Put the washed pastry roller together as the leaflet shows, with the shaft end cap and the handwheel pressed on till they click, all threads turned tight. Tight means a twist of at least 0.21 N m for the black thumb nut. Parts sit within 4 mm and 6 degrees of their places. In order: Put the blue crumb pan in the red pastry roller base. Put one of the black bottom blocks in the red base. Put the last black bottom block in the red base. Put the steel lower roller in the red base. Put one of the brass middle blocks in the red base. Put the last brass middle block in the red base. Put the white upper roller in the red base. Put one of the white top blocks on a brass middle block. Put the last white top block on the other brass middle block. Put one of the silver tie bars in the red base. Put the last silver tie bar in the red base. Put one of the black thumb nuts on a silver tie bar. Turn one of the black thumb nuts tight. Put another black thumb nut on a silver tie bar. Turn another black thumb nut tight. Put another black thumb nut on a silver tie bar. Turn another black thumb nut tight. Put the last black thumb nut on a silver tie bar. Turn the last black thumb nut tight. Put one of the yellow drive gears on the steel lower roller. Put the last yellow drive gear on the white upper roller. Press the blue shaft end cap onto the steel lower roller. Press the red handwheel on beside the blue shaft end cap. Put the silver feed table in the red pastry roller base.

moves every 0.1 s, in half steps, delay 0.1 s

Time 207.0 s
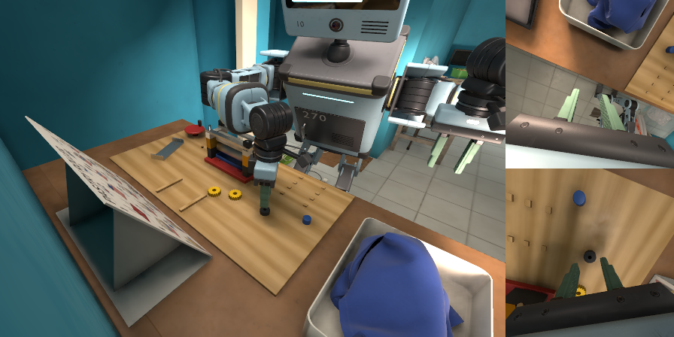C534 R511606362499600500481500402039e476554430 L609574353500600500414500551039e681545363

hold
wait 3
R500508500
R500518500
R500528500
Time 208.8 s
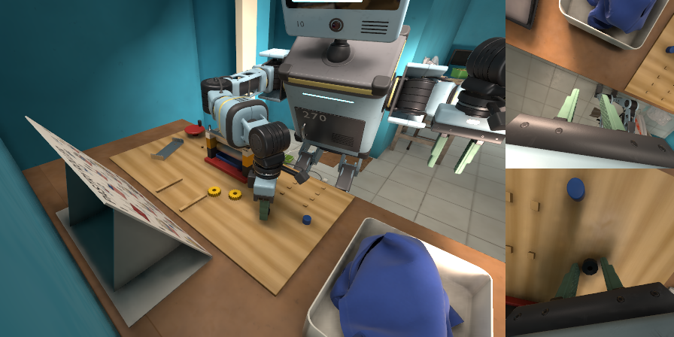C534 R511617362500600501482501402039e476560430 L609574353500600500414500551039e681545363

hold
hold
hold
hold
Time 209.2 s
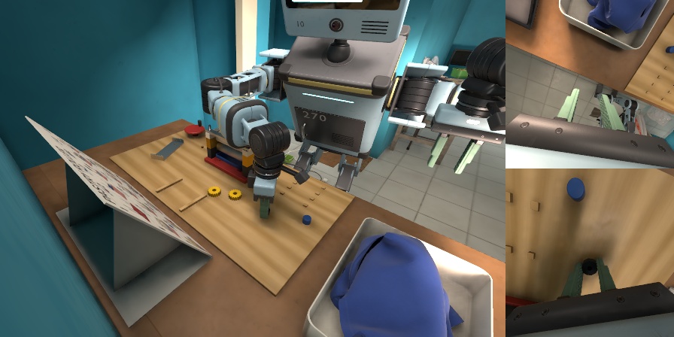C534 R511617362500600501482501402025e476560430 L609574353500600500414500551039e681545363

hold
R500492500
R500480500500498500500
R499456502500490500500
R498436504500482500500
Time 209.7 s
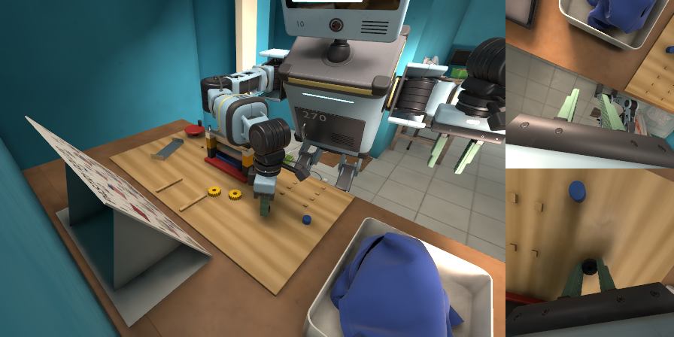C534 R511614362500600501483501401025e476559430 L609574353500600500414500551039e681545363

R489422515500470500500
R480418531500460500500
R464426552500454500500
R454440571500450500500
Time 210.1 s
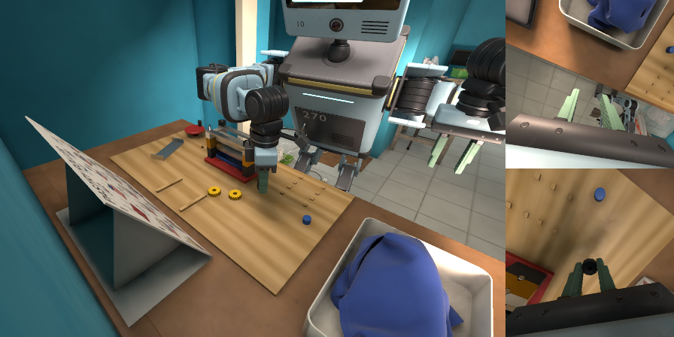C534 R508597367500600500509500400025e473551433 L609574353500600500414500551039e681545363

R444452585502448501500
R437460595503448499500
R435462598503448499500e436488592
R435462598503448499500e442490597
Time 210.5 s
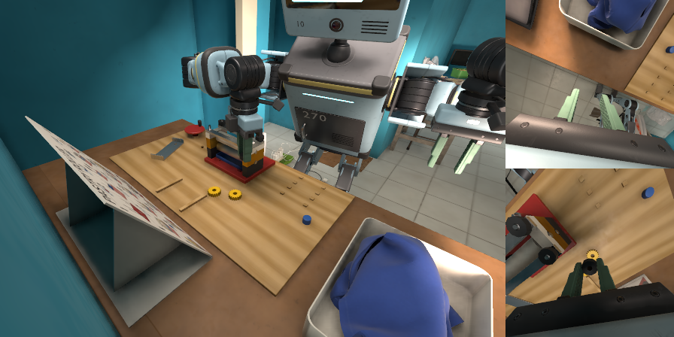C534 R494585389500600500551500414025e456546454 L609574353500600500414500551039e681545363

R435462598502446501500e452486601
R435462598502446501500e460476607
R435462600502448501500e468482608
R435466598503448499500e474498604
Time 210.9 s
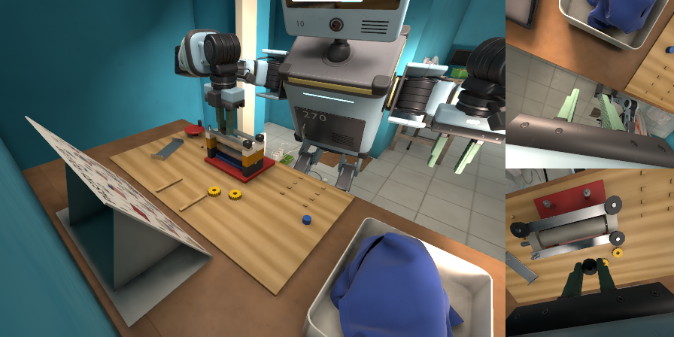C534 R480576411499600500581500441025e447542477 L609574353500600500414500551039e681545363

R443480586501450498500
R452496571500454500500
R464516552502462501500
R479524532502472501500
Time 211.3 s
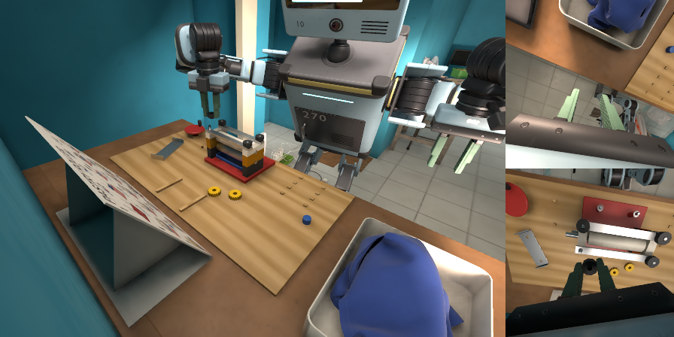C534 R470574426500600499595500469025e444545492 L609574353500600500414500551039e681545363

R491524516502484501500
R497520503
R500512500500498500500
R500504500
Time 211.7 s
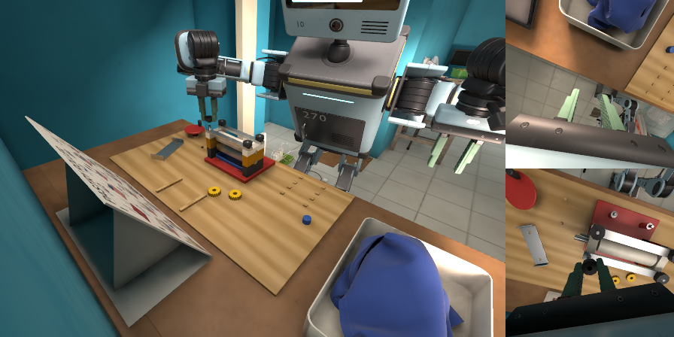C534 R468579429499600501598501480025e443548497 L609574353500600500414500551039e681545363

hold
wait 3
R499504502
R499508502
R499510502
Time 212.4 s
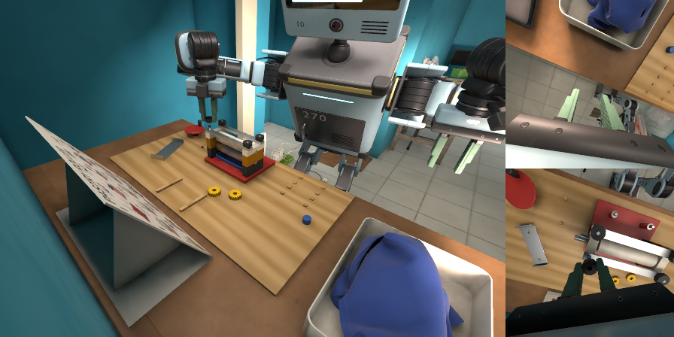C534 R468580430499600500598501480025e443548498 L609574353500600500414500551039e681545363

R499510502
R500510500
R500512500
R500512500
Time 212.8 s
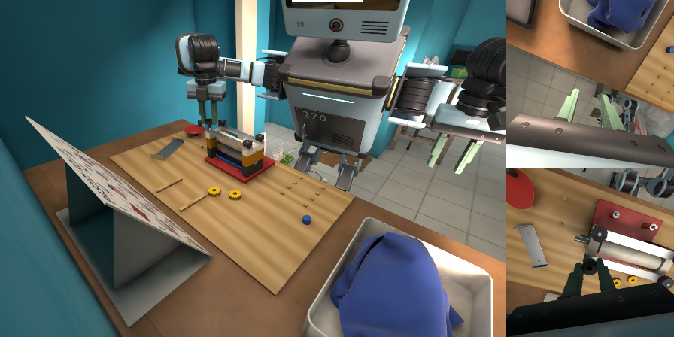C534 R468582430499600500598501480025e443549499 L609574353500600500414500551039e681545363

R500510500
R500510500
R500510500
R500510500
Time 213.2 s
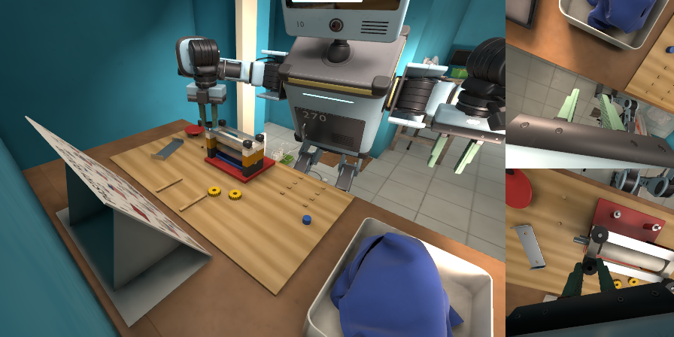C534 R468585430499600500598501480025e443550499 L609574353500600500414500551039e681545363

R500506500
R500502500
hold
hold
R500502500498546499500
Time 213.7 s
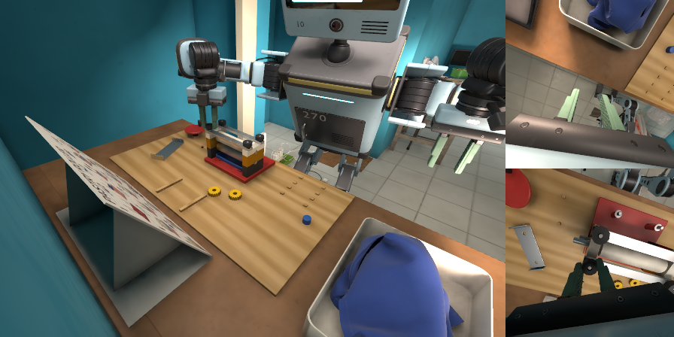C534 R468586430499600501598501480025e443551499 L609574353500600500414500551039e681545363

R500502500498592499500e499494506
R500502500498608499500
R501502498498608499500
R501502498498608499500e501492503 Le500502500
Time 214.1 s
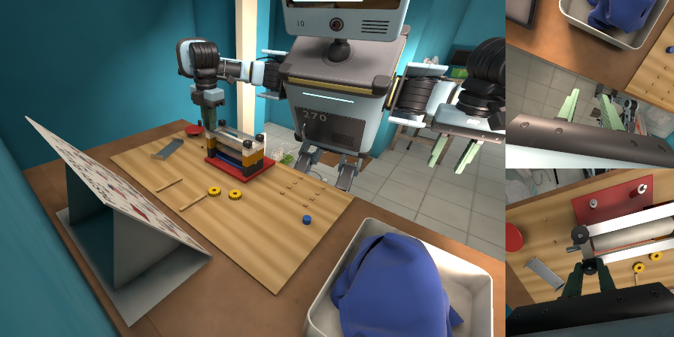C534 R468586430499600500558501418025e443550499 L609574353500600500414500551039e681545363

R501502498498608499500
R500502500498608499500
R500502500498608499500
R500502500499608502500e501494503
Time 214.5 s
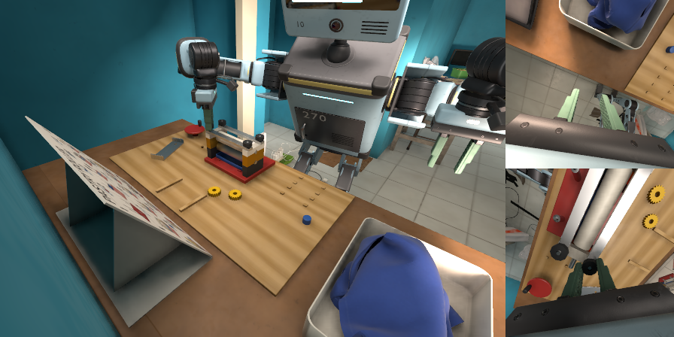C534 R468586430500600500479500402025e443549500 L609574353500600500414500551039e681545363

R501502498499608502500
R501502498499608502500
R501502498499608502500e501492503
R501502498499608502500
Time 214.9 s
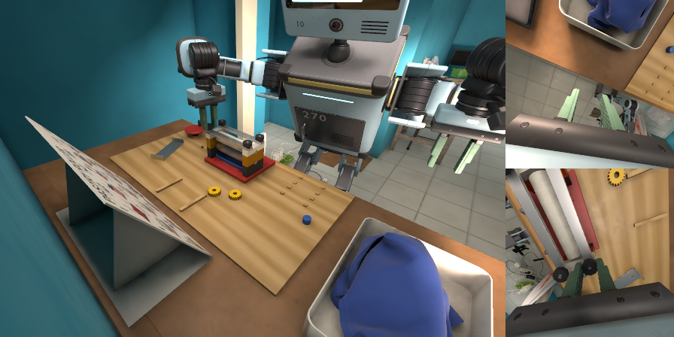C534 R468586430500600501414500449025e443547500 L609574353500600500414500551039e681545363

R501502498499608502500
R501502498499606502500
R501502498499608502500e502490501
R501502498501608503500
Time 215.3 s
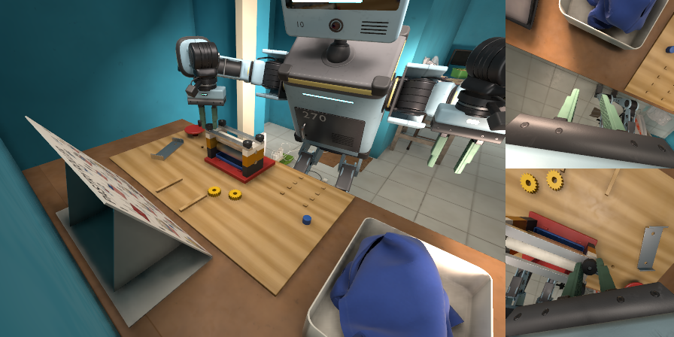C534 R468586430500600500402500518025e443547500 L609574353500600500414500551039e681545363

R501502498502608501500
R501502498502608501500
R501502498502608501500e500494500
R501502498502606501500
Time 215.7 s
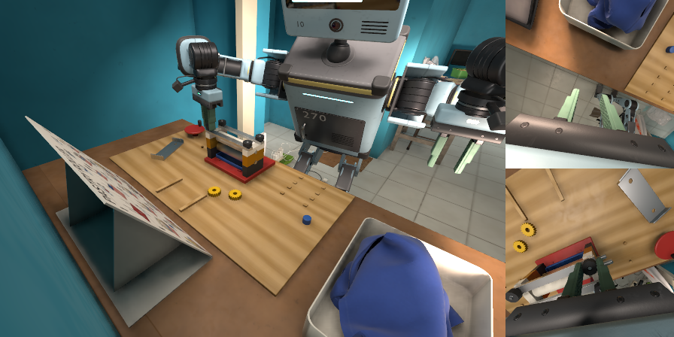C534 R468586430500600500456500590025e444545501 L609574353500600500414500551039e681545363

R501502498502608501500
R501502498500608500500e502492501
R501502498500608500500
R501502498500608500500
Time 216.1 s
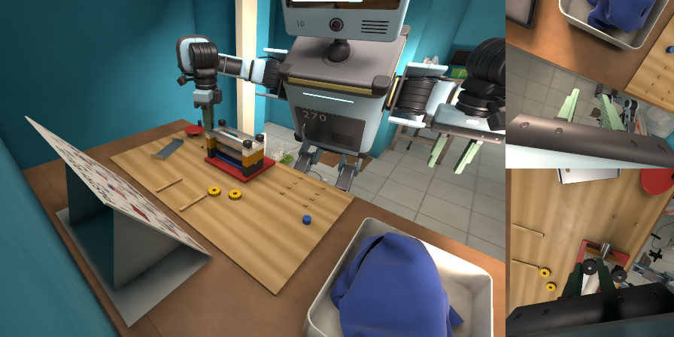C534 R468586430500600500536500593025e444544501 L609574353500600500414500551039e681545363

R500502500500600500500
R501502498500562500500e501492503
hold
hold
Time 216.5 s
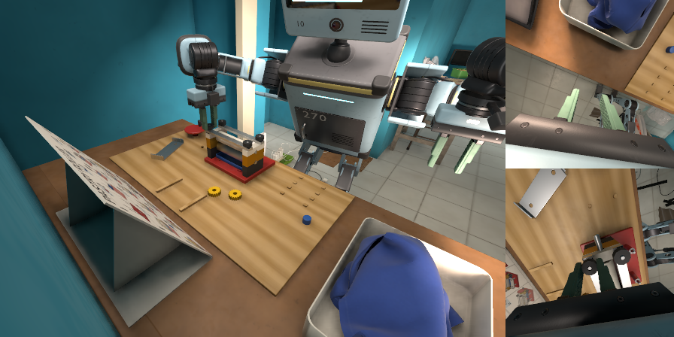C534 R468586430500600500575500566025e444543501 L609574353500600500414500551039e681545363

hold
R500500500500500500500
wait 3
R501500498500454500510
R501502498500410500500
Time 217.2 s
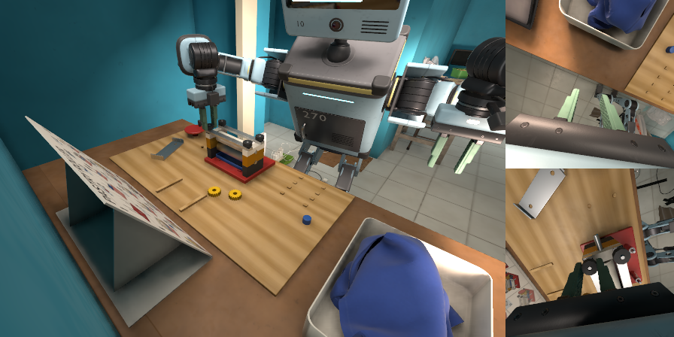C534 R468586430500600500565500576025e444543501 L609574353500600500414500551039e681545363

R501502498500396500500
R500500500500394500500e500500500
R500498500500394500500
R500500500500394500500
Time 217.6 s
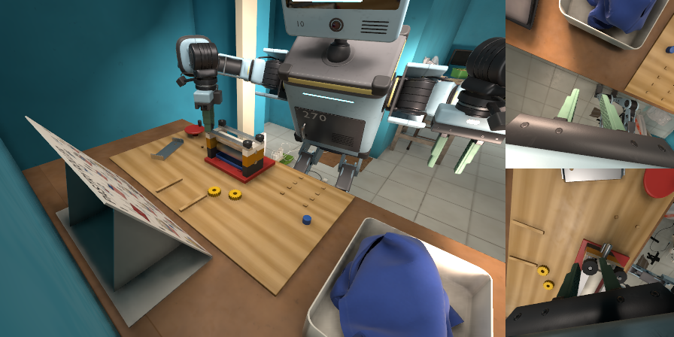C534 R468586429500600500491499600035e444544501 L609574353500600500414500551039e681545363

R500500500500394500500
R500500500500396500500e501500498
R500500500500394500500
R500500500500394500500
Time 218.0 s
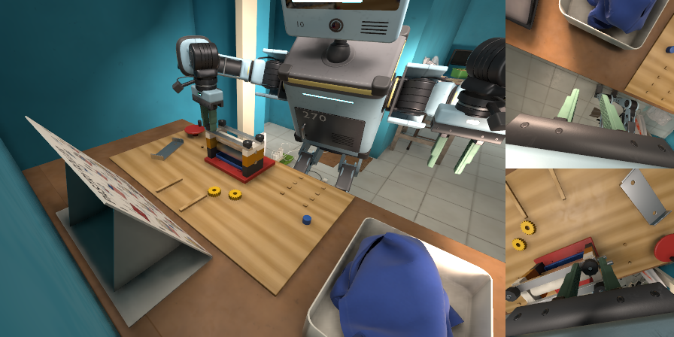C534 R468586429499600501422499562035e444545500 L609574353500600500414500551039e681545363

R500500500500394500500
R500500500500394500500e500500500
R502500501500394500500
R500500500500396500500
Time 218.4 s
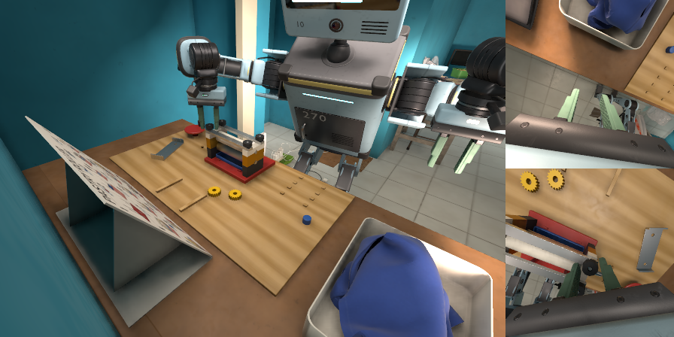C534 R468586429499600500400499496035e443546500 L609574353500600500414500551039e681545363

R500502500500396500500
R500500500500394500500e500502500
R500500500500394500500
R500500500500394500500
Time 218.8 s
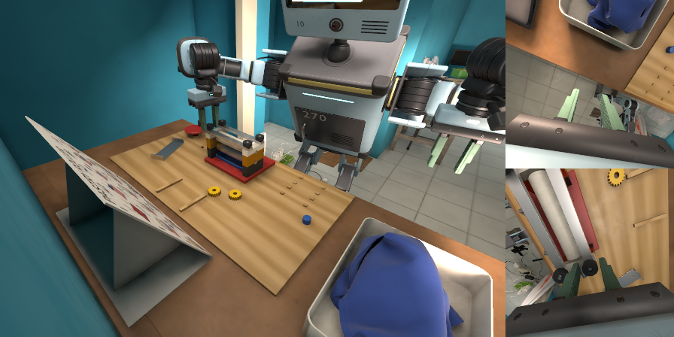C534 R468586429499600500441499419035e443548500 L609574353500600500414500551039e681545363

R500500500500394500500
R500500500500394500500e500504500
R499500502500394500500
R499500502500396500500e501500503
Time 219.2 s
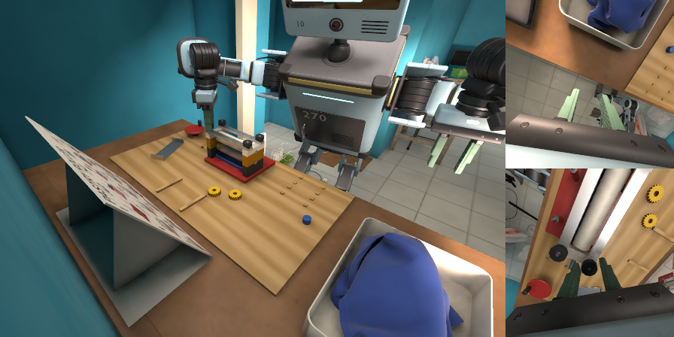C534 R468586430499600499518500402035e443549500 L609574353500600500414500551039e681545363

R500500500500394500500
R500500500500394500500
R500502500502394501500
R500500500502394501500e497500497
